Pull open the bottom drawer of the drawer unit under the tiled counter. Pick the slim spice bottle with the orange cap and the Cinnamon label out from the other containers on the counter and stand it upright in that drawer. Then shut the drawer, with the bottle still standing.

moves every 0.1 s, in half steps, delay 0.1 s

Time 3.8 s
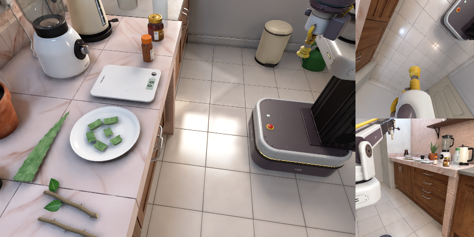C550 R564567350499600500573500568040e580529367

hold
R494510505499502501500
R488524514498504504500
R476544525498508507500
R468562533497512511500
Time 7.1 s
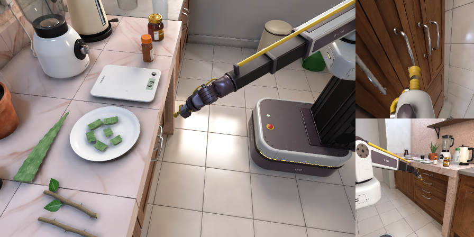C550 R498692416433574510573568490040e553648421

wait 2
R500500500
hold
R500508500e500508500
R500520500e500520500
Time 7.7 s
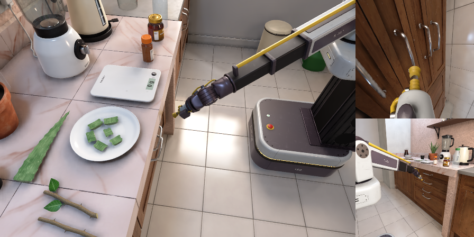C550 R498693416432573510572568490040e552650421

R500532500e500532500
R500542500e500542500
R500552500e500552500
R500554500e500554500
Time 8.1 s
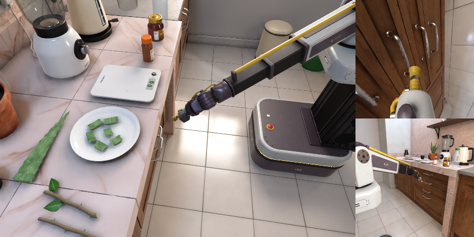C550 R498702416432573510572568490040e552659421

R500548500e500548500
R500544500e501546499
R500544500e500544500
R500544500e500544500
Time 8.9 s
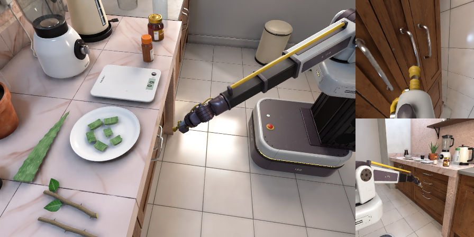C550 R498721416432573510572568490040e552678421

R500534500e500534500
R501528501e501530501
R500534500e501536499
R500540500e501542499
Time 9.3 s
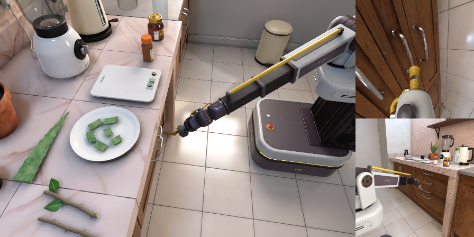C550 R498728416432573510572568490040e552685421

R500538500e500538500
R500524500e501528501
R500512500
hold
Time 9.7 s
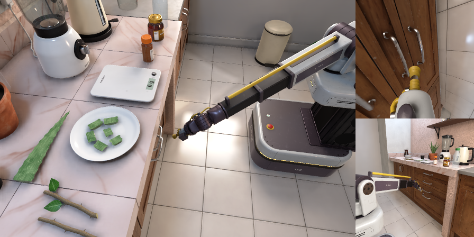C550 R498733416433573510572568490040e552691421

hold
hold
hold
R490512501
R477526505
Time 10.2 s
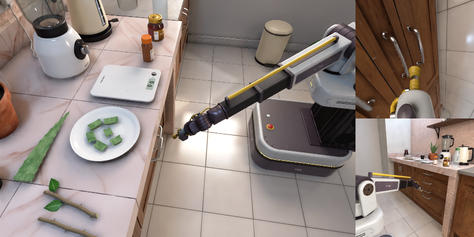C550 R498733416432573510572568490040e552690421

R462544506
R450556508
R440566509497500500500
R436570510
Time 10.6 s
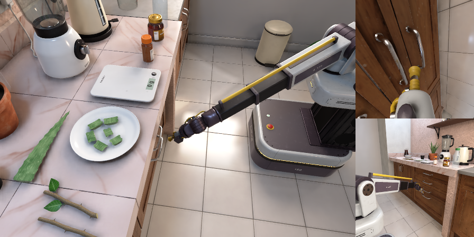C550 R489743417432573510572568490040e542701422

R440566509
R449556507
R463544507
R474540505
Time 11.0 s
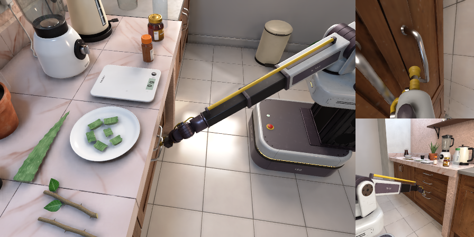C550 R479754419432573509572568489040e533710423

R484534504
R493532501
R504522499
R513512496
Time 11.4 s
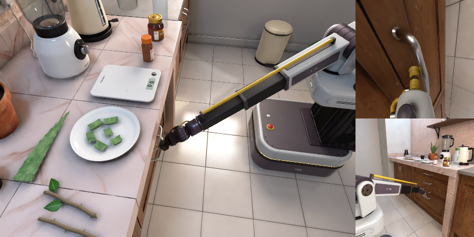C550 R475763420433573509572568489040e529718423

R519504496
R524500497
R531498495
R540498496500502497500
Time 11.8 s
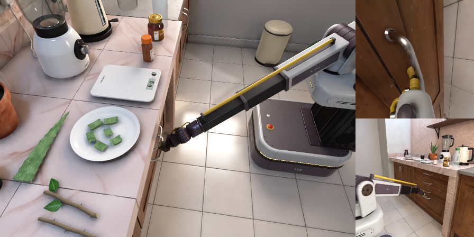C550 R476764419432573509572568489040e531718423

R555498492500502494500
R570498490499500493500
R585498486499500493500
R597498486499500490500
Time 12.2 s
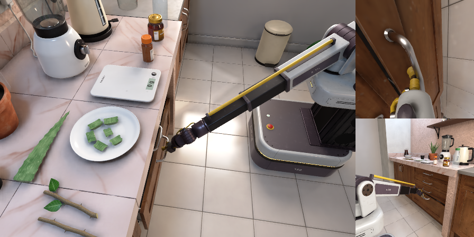C550 R485764418435575509574566489040e538717422

R608498484498500486500
R614498481498500486500
R617498482498500486500
R618498483498500486500
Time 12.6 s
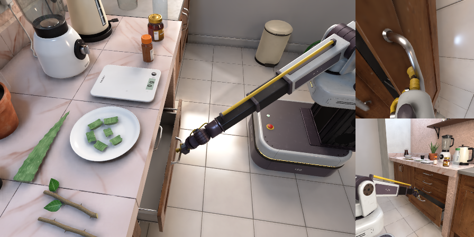C550 R509764415442581508580559488040e559714420

R615498483498500486500
R611498484498500486500
R600498484499500487500
R584498487499500490500
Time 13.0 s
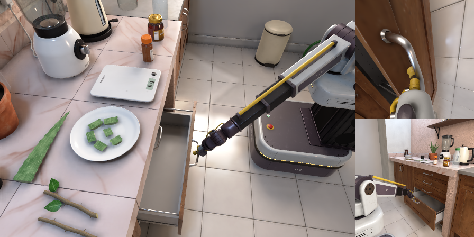C550 R529765412449586507585551487040e573712419

R564498490497500491500
R544498494
R521498497500500497500
R509498497
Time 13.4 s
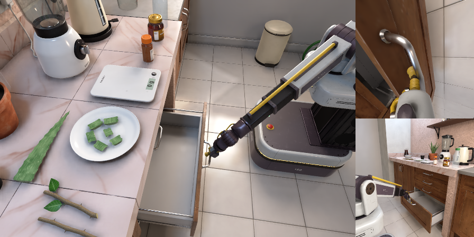C550 R543765410454589506588546487040e584710418

hold
hold
R491490503
R483480502
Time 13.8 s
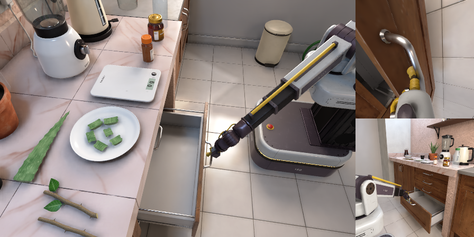C550 R543764410455589507588546487040e584710418

R483468502
R490456501
R496436501499500499500
R497418503
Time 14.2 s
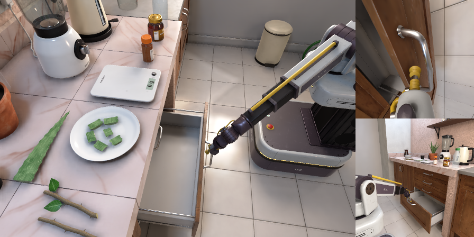C550 R541755410455589506588545487040e582701419

R493404507497500500500
R484394512497500500500
R477390516496498498500
R474394519
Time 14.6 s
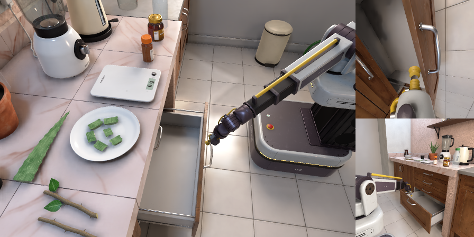C550 R539737412456590505589544486040e581688421

R471392522497500500500
R472394523497500500500
R472394523496500498500
R471394522
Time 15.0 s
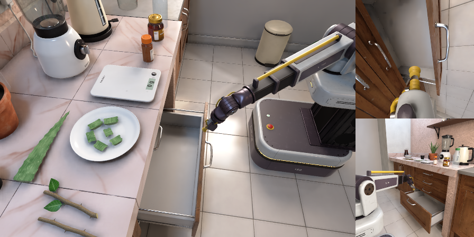C550 R532712417457590502589543485040e575664427

R471394522497500500500
R471394522497498500500
R471394522497498500500
R471394522497500500500
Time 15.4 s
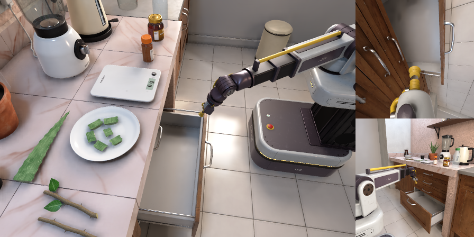C550 R526689421457590500590542485040e570645431

R472394520496500498500
R471394522
R471394522497498500500
R471394522497498500500
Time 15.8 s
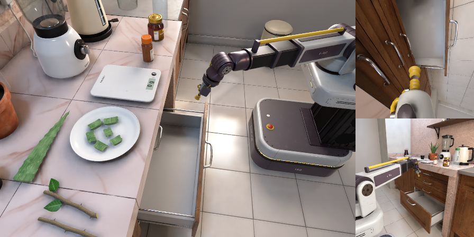C550 R520667425458591497590541485040e564626436

R472394523496500498500
R472396520
R471394522497500500500
R471394522497498500500
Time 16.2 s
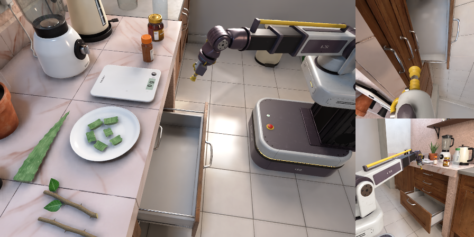C550 R515645430459591495590540484040e558607440

R469394523497498500500
R467396523496500498500
R460400524
R451402527497500500500
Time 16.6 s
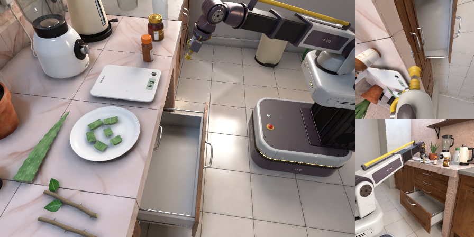C550 R508624435460591493591539484040e550588445

R441414530496498498500
R431424532496498496500
R421442533502500485500
R417462531507500475500
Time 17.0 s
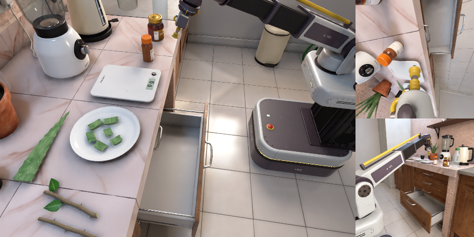C550 R496609440462592490592536484040e539576449

R413480529508500468500
R415494530508500468500
R430504522507500475500
R451508515506502483500
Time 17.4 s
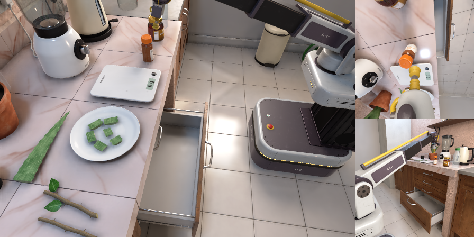C550 R478605446483598496598516485040e513567452

R477506508
R491502503500500497500
hold
hold
